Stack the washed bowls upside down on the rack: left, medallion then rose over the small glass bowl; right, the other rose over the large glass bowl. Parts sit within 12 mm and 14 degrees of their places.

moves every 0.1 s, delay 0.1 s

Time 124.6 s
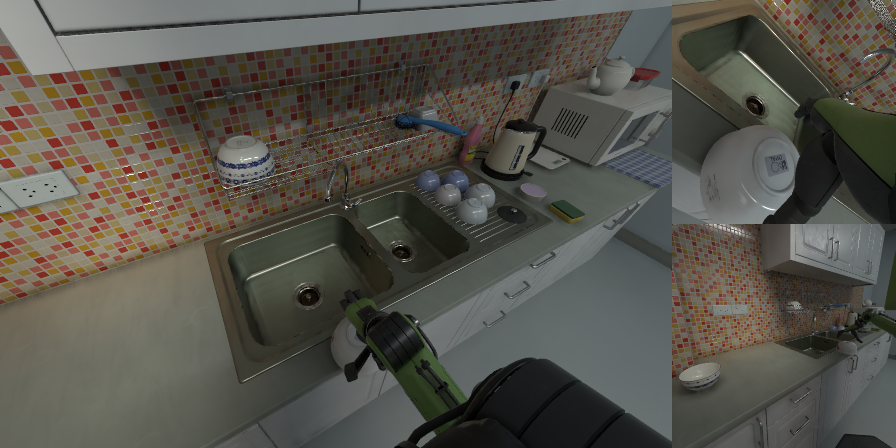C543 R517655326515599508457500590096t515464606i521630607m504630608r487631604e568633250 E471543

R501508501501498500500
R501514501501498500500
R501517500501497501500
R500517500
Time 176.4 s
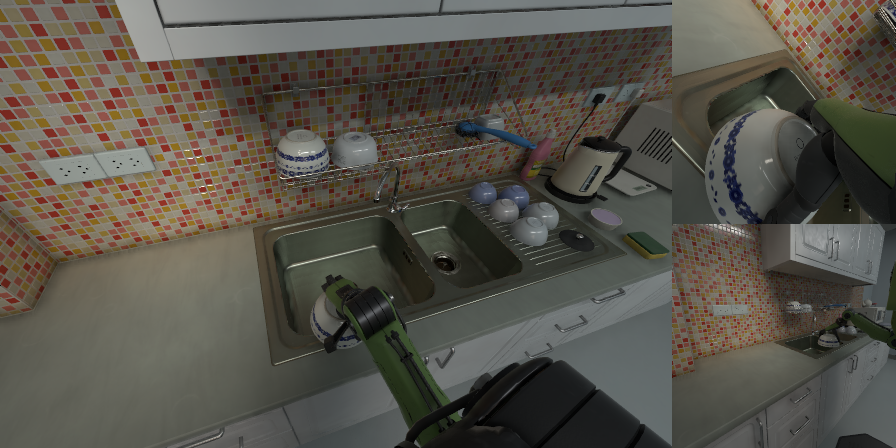C543 R507653338514598511451498587096t515481618i521624612m504623614r487617615e553637260 E471543

Ri498482507m501488504 B500500560
B500500549
B500500535
B500500520
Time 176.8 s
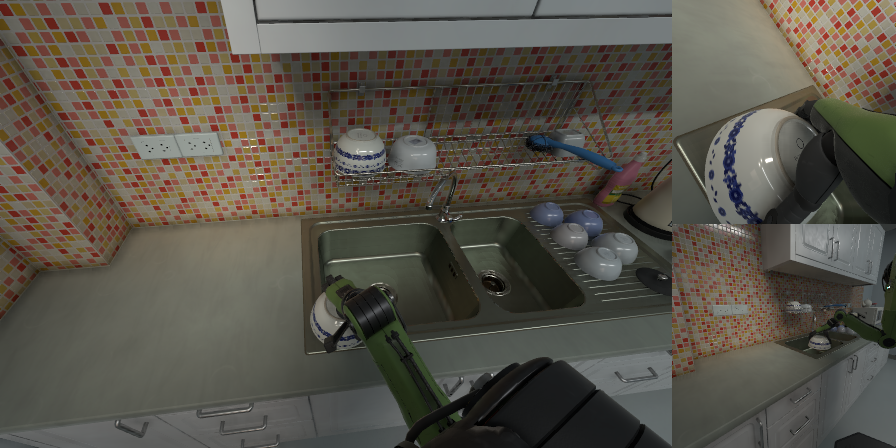C543 R507653338514598511451498587096t515481618i521624612m504623614r487617615e553637260 E471543

R501499499
hold
hold
hold
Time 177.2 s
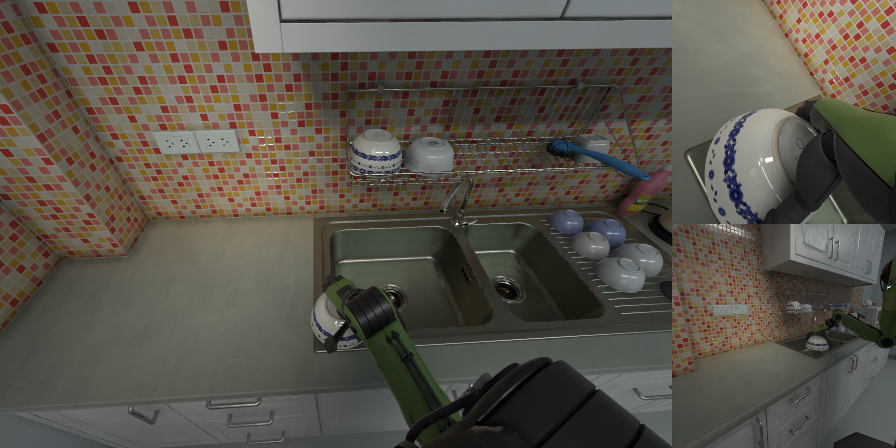C543 R507653338514598511451498587096t515481618i521624612m504623614r487617615e553637260 E471543

hold
R506495505501503500500
R513490511502506499500t499526507i498483507r502495502
R521484519503510499500
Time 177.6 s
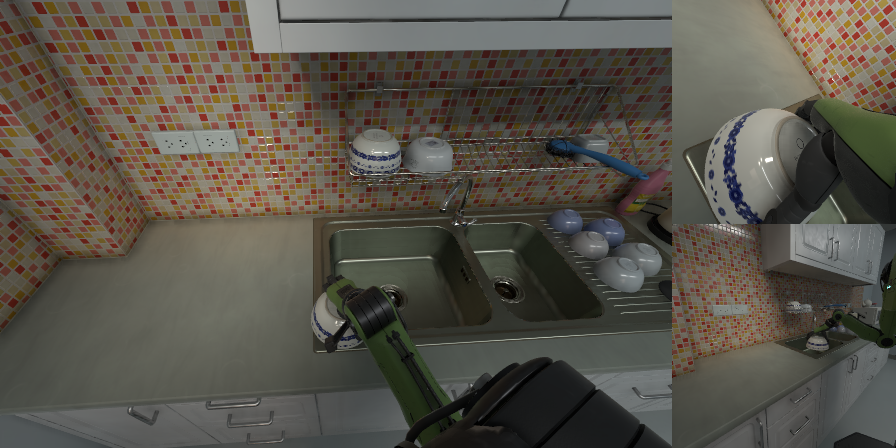C543 R508653339515598511453497588096t516481618i521624612m504623614r487617615e554637261 E471543

R526479524504513500500
R528474527506515500500
R529471528507515500500
R530469526507515500500
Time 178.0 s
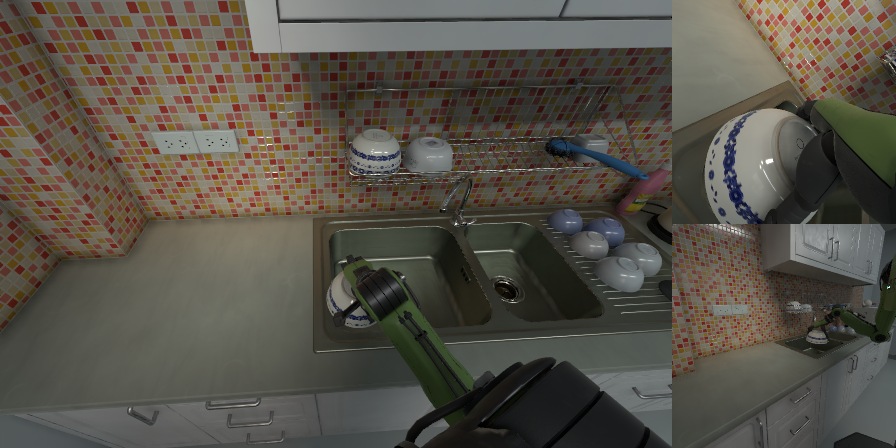C543 R518644348517598514469492595096t515481618i521624612m504623614r488617615e564633272 E471543

R529467525508515500500
R528465524509515501500
R528464522509515502500
R527463520510515502500
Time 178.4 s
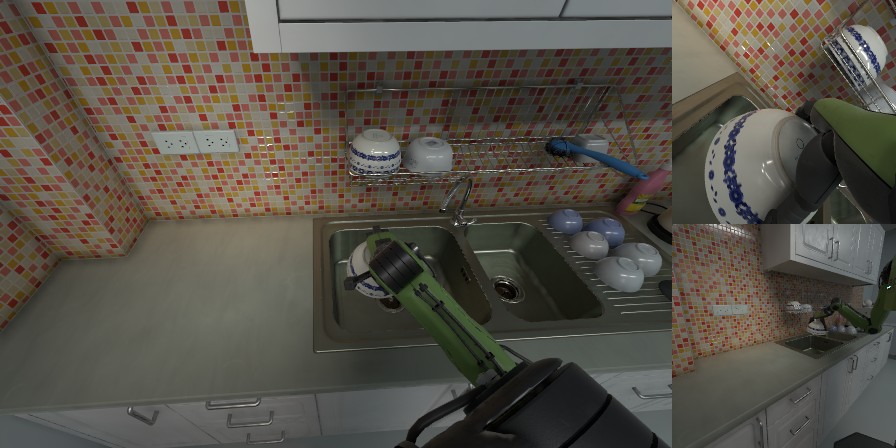C543 R530631359520596521491481598096t515481618i521624612m504623614r488617615e575624285 E471543

R526461519511514502500
R526460518511513502500
R525459516512513503500
R524459516512513503500
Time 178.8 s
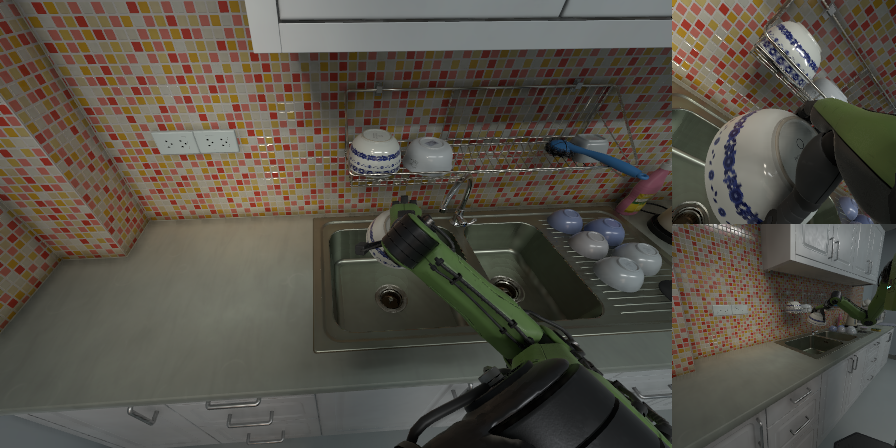C543 R542615368522593531512466593096t515481618i521623612m504623614r488617615e585612295 E471543

R524460517511513503500
R524463522509513502500t501526507i497484506
R525466527507512502500
R525469530504511502500
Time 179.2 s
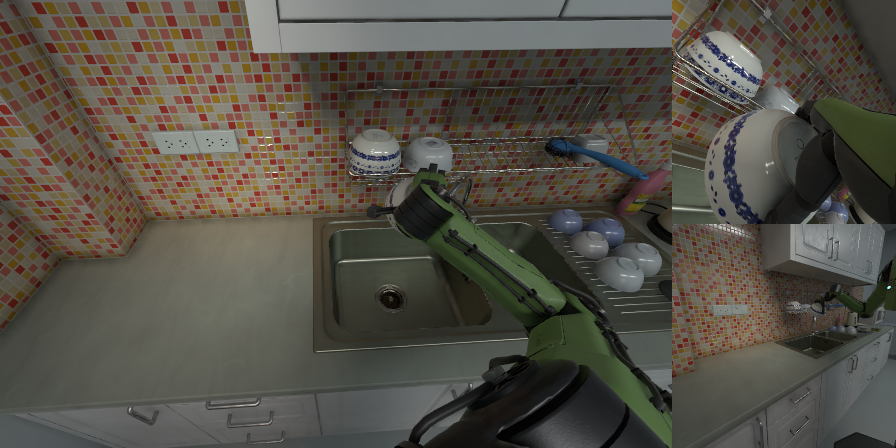C543 R552598377524588541532453583096t515481618i521623612m504622614r488617615e590600303 E471543

R526471532502511502500
R525474536498511504500
R524478539494510506500
R520481540492507508500
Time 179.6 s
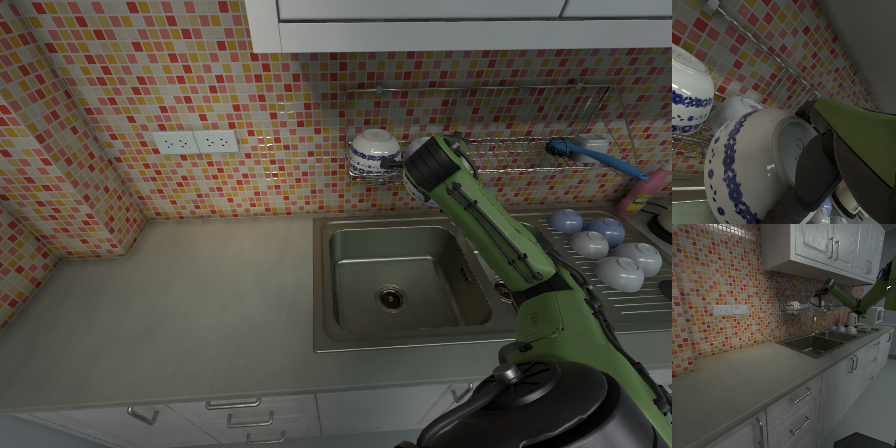C543 R563586391527589538547454575096t516481618i521623612m504622615r488616615e584595313 E471543

R516484539491504508500
R513488538491499506500
R511492537492494502500t498526507
R507496532493491499500
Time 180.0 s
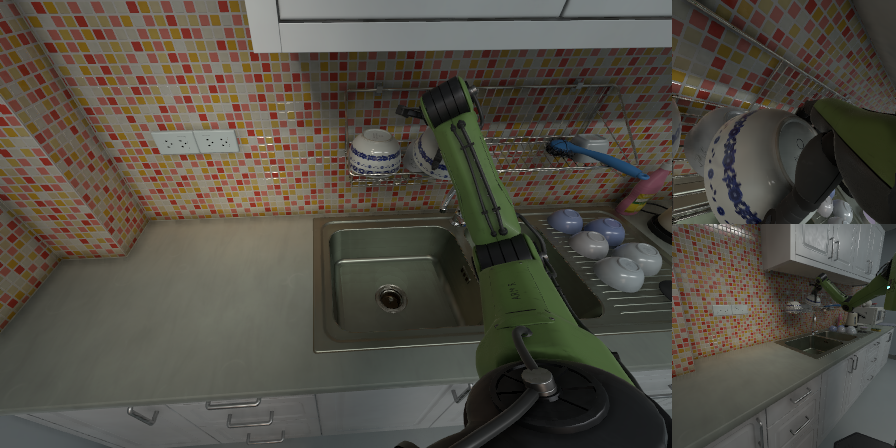C543 R570580408518595523557470577096t516481618i521623612m504622615r488616615e571588325 E471543

R503499527493490498500
R499501522494489497500
R497502518495489496500
R497504514496491497500
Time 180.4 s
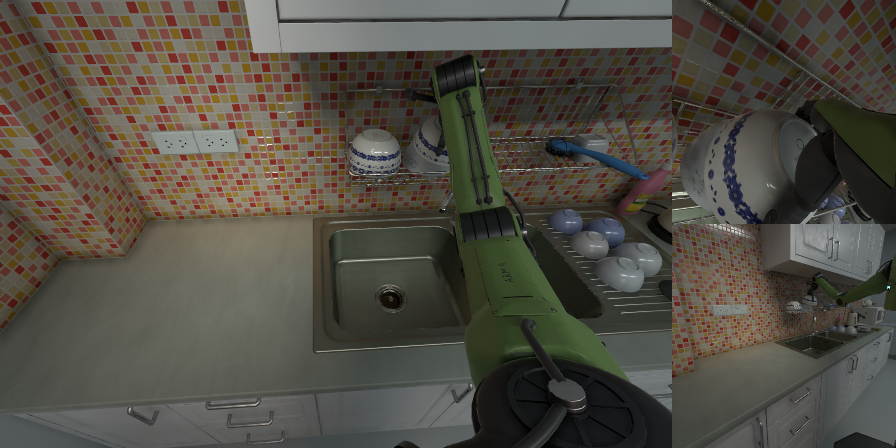C543 R573579420517597515545479587096t516481618i521623612m504622615r488616615e563581332 E471543

R498505512496492497500
R499505510496493498500
R498505509496493498500
R498505508496494499500
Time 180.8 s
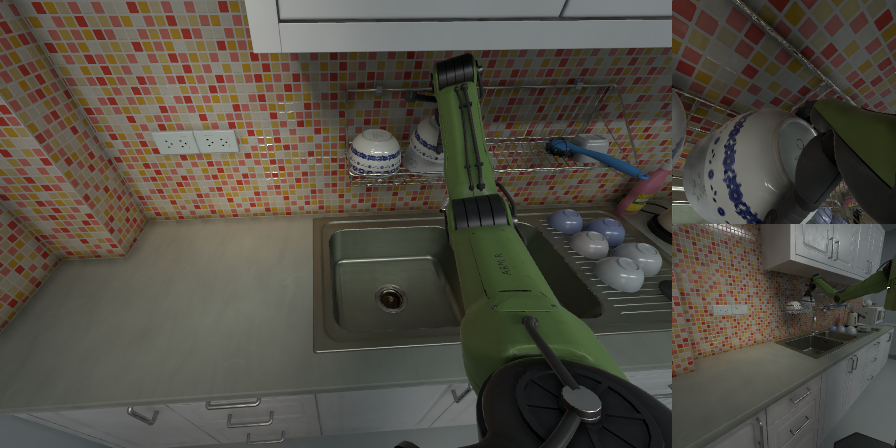C543 R572582425519598510534484593096t516481618i521623612m504622615r488616615e559576335 E471543

R498505506496495499500
R498504505497495499500
R498505505497495499500
R498505505497495499500
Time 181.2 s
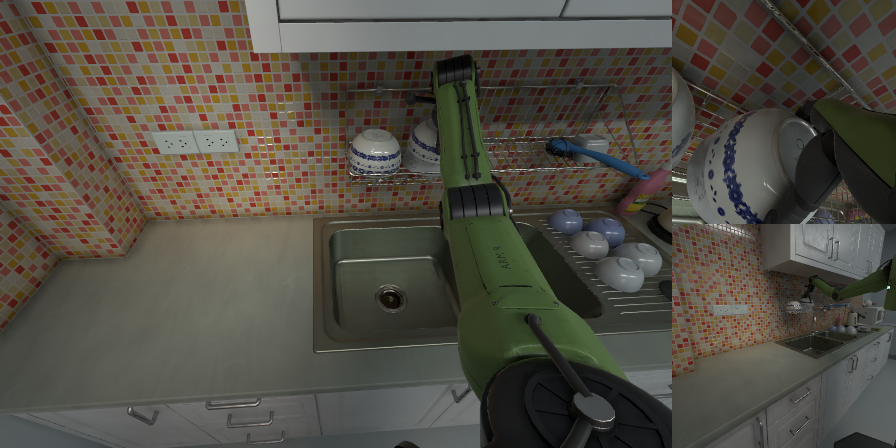C543 R572585428520598505526490596096t516481618i521623612m504622615r488616615e556572336 E471543

R498506504496495499500
R498507503496496499500
R498507503497496500500
R498509503497496500500
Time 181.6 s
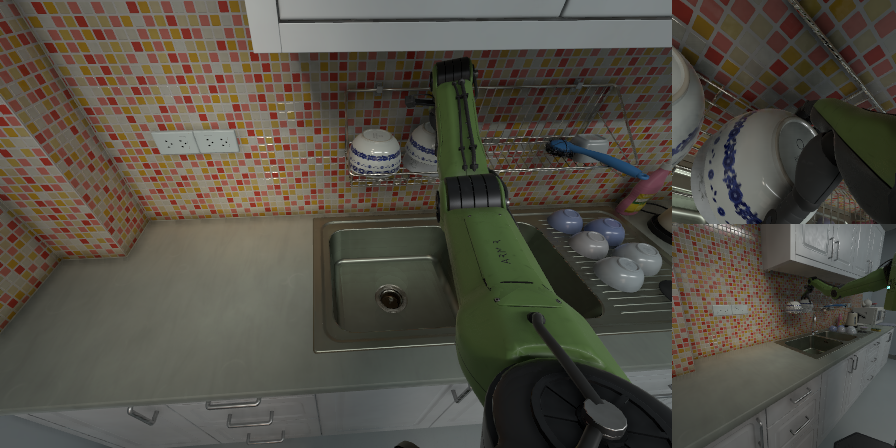C543 R571588430521598501518495598096t516481618i521623612m504622615r488616615e554569338 E471543

R498511502497496499500
R498512501498498499500
R498511500498499500500t498525507i499484507m501489503r501495502
R499507500
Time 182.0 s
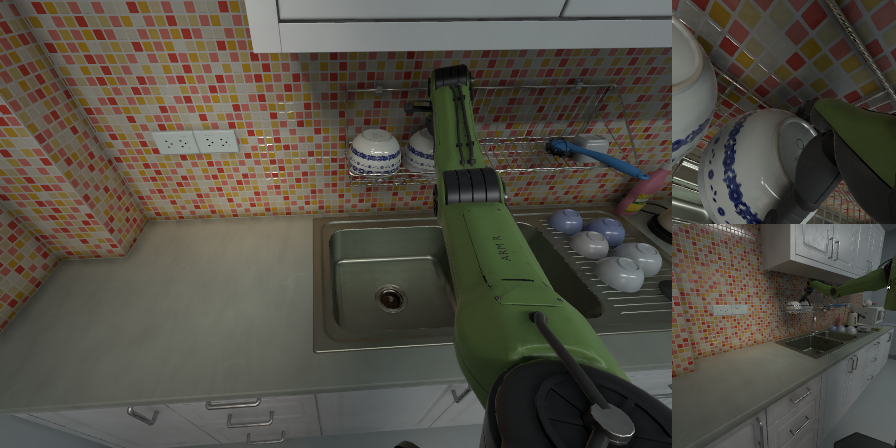C543 R571593431522598498513499599096t516481618i521623612m504622615r488616615e553567338 E471543

hold
hold
hold
hold
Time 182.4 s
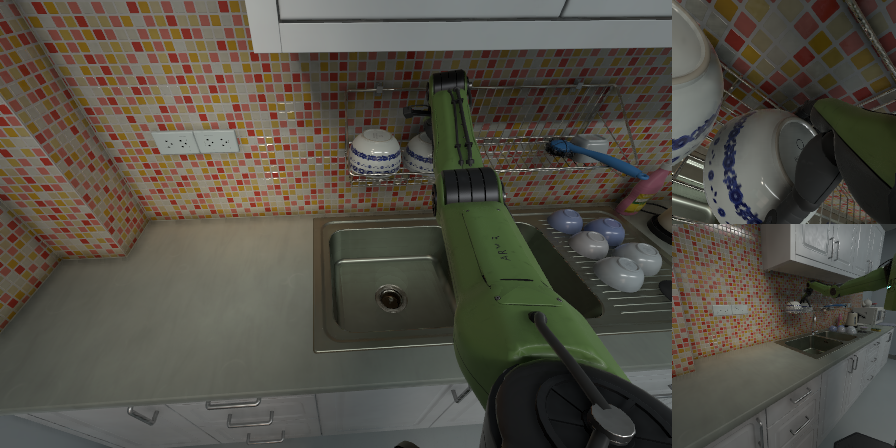C543 R570595431521598497513500599096t515481618i521623612m504622615r488616615e553566338 E471543

hold
R499498499
hold
Rt500525506i498484506m500489503
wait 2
R500499499
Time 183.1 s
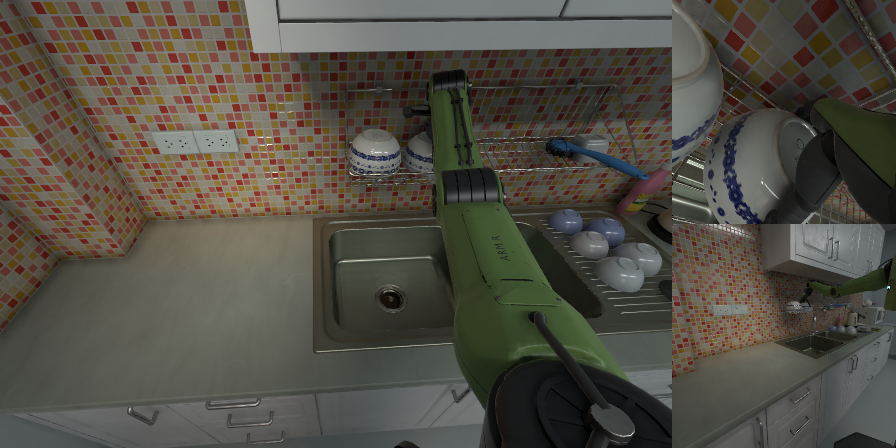C543 R570595431521598497513500599096t515481618i521623612m504622615r488616616e553567338 E471543

R500500499
R500502499501501500500
R499503499
R499503499500501500500
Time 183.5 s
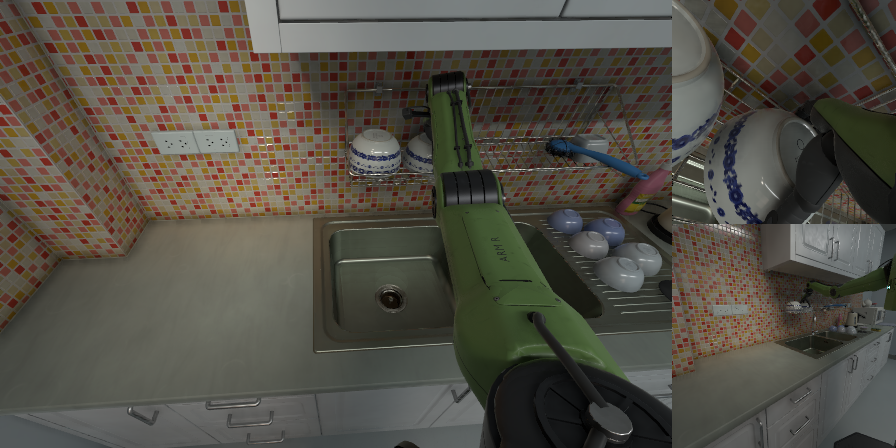C543 R570596431521598497514500599096t515481618i521623612m504622615r488616616e553567338 E471543

R500503499t500526507i497485506r501497501
R500505499
R500507500500501500500
R500499500500500500500t501526507r501495502
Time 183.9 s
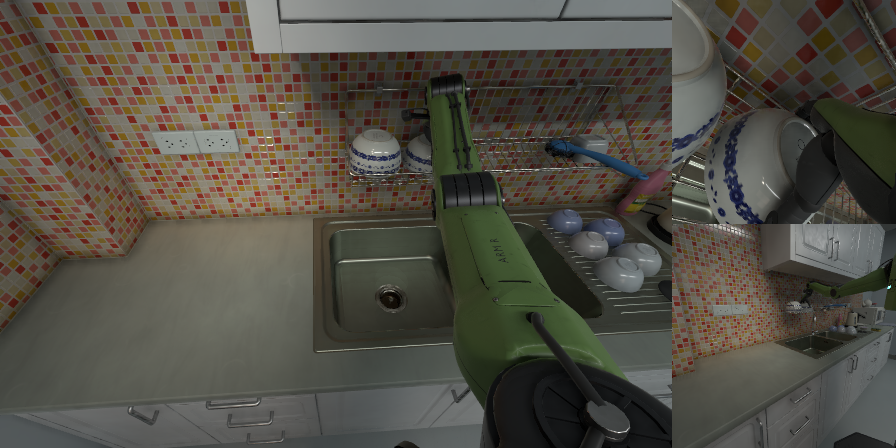C543 R570597432521598497515499599096t514480618i521623612m504622615r487616615e553568339 E471543

hold
Ri498484507m501488503r502492503
hold
Rt501527507r502494503
hold
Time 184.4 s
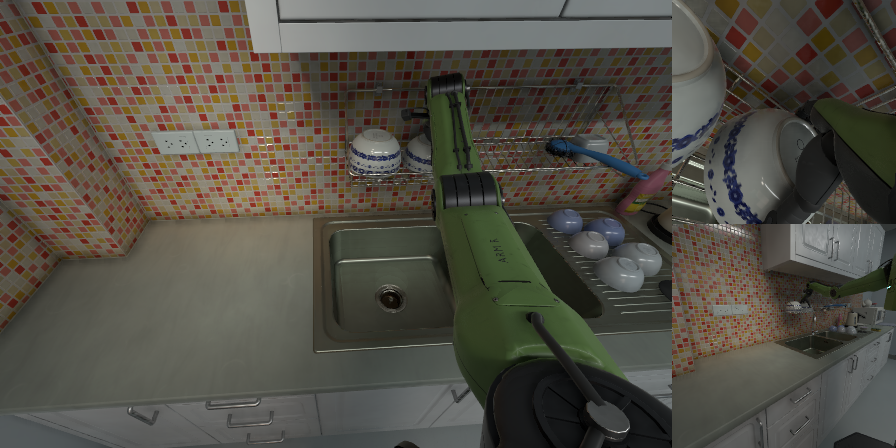C543 R570597431521598497515500599096t516480618i521623613m504622615r487615616e553568338 E471543

R500501499t500520506i498488505m500492502r501496501
R500500499t500506503i499496502m500497501r500499500
R500499499t500499499i500501499m500501499r500501499
R500491499t499497498i500502498m500502498r500502499
R500483497501501501500t498497498i500503497m500503497r500503498
R500482495503503501500t500493496i500504497m500505496r500507495
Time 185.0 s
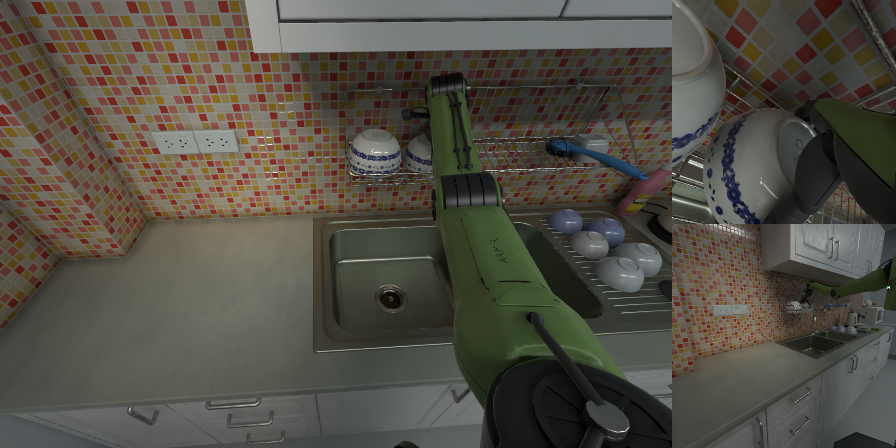C543 R570596431521598497515500599096t516479617i521624611m504623614r487617615e553568338 E471543

R500485493504506501500t500488492i500504497m500506496r500512490
R501489491505508501500t500489492r500511491
R502491489506509501500t500491492
R502492486506510501500t500497496
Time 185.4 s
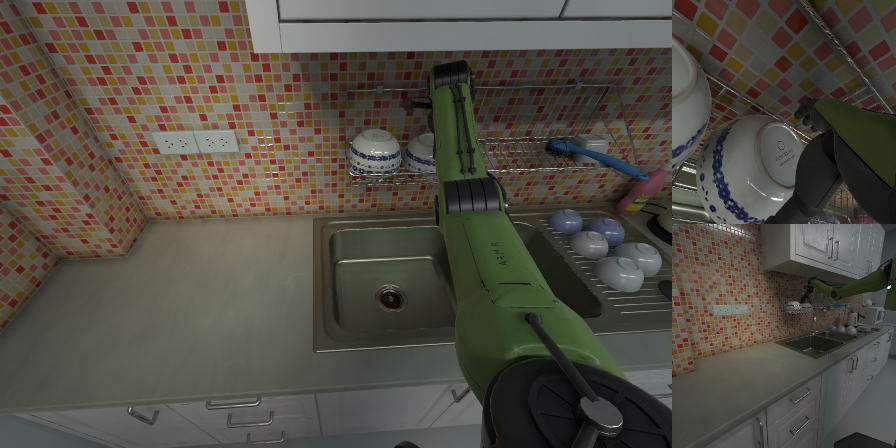C543 R570589429520598501522494597096t515467610i521629608m504629609r487628606e555572337 E471543

R502492483507511502500
R500493480508512502500
R499494477508513503500t500499500
R497495473508514504500
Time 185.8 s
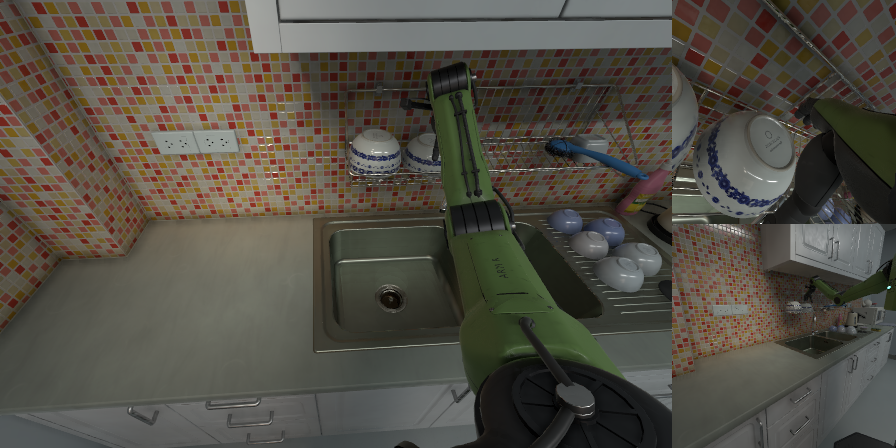C543 R571585422519598509538484591096t515464606i521629607m504630609r487630604e560581333 E471543

R496497469509514504500
R496499465510513503500
R494502463510510501500
R490507462511504497500
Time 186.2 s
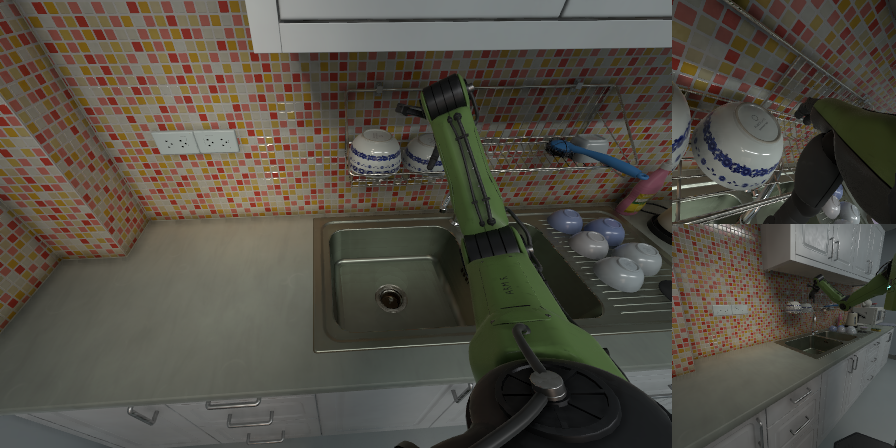C543 R569584410517597520556474578096t515464606i521629607m504630609r487630604e569589326 E471543

R486513462511498493500
R481518461509493493500
R477521460506491494500
R475526461502490497500
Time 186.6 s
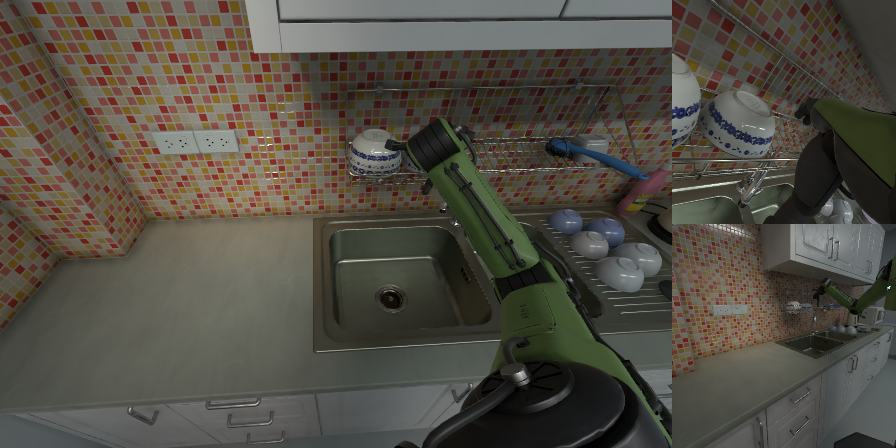C543 R564589394524590536553457573096t515464606i521629607m504630609r487630604e583596313 E471543

R476530465499491499500
R480529469498493501500
R484525473497494501500
R488518479497495501500
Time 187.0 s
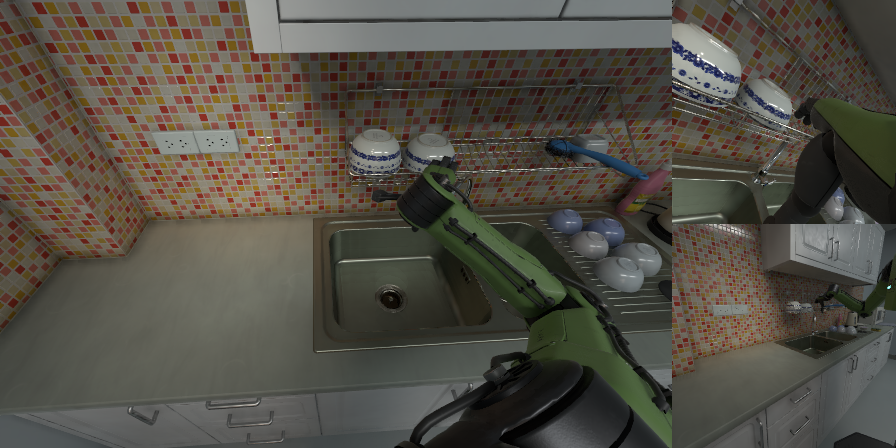C543 R555600378521589541542454578096t515464606i521629607m504630609r487630604e591600303 E471543

R491512486498497501500
R494506493
hold
R499501500
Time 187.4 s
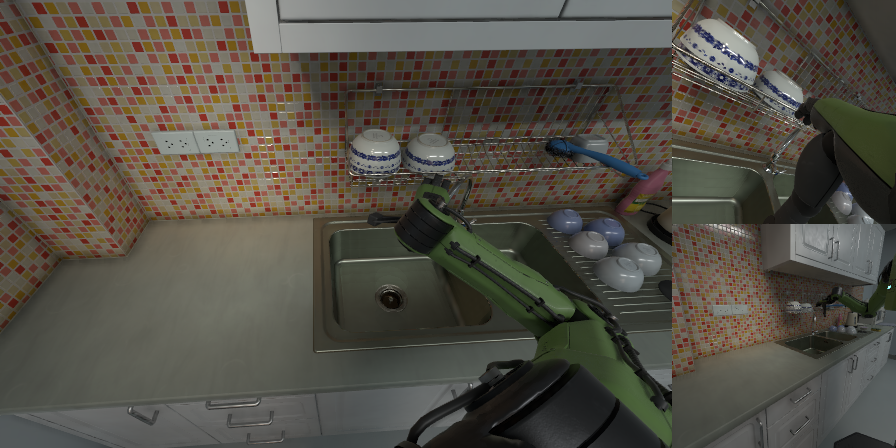C543 R551605372518590539539457581096t515464606i521629607m504630609r487630604e593602299 E471543

hold
hold
hold
hold
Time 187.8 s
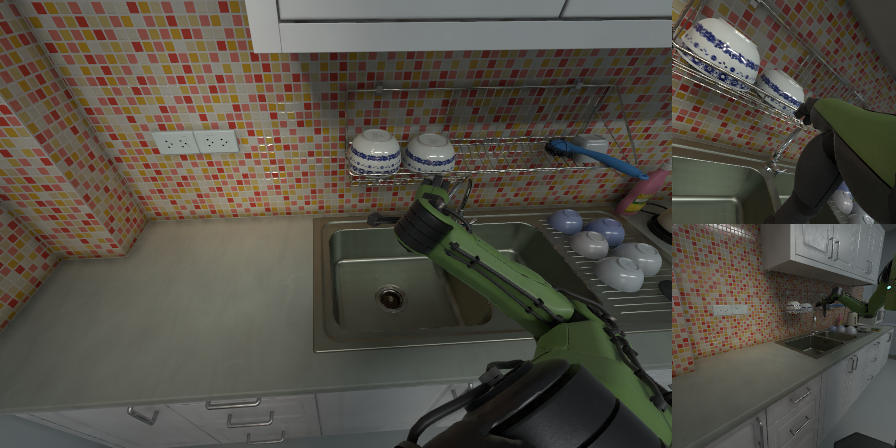C543 R551606371518590539539457582096t515464606i521629607m504630609r487630604e592602299 E471543

hold
hold
hold
hold
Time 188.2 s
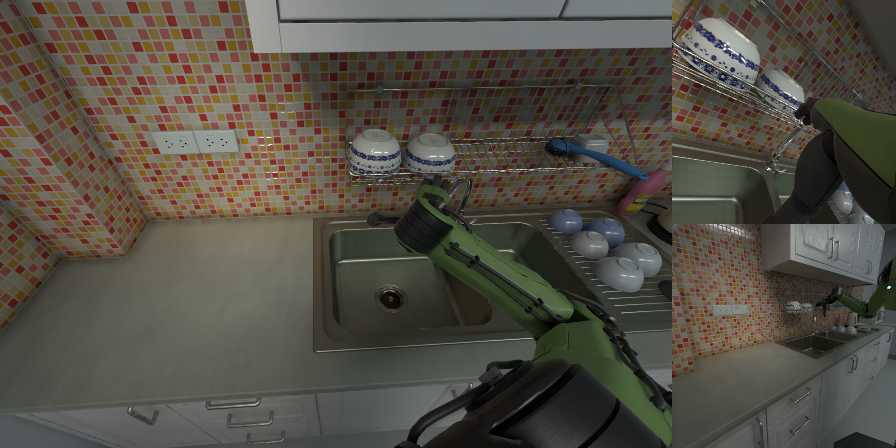C543 R551606371518590539539457582096t515464606i521629607m504630609r487630604e592602299 E471543

hold
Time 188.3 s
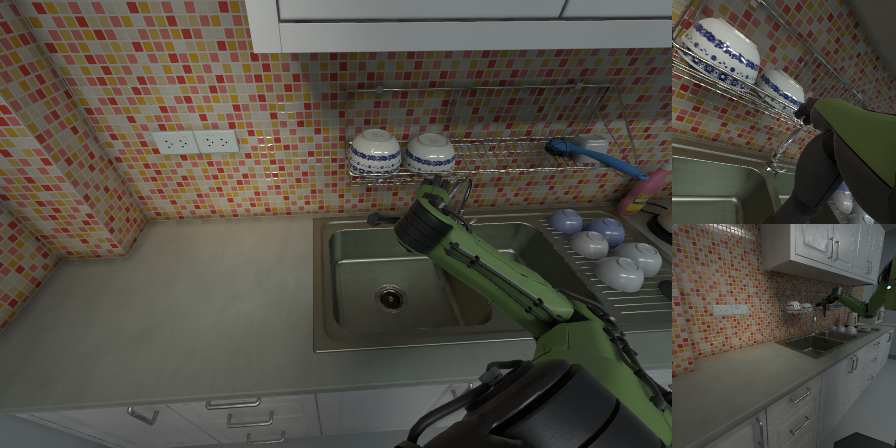C543 R551606371518590539539457582096t515464606i521629607m504630609r487630604e592602299 E471543

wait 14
R499500500500500500500
done
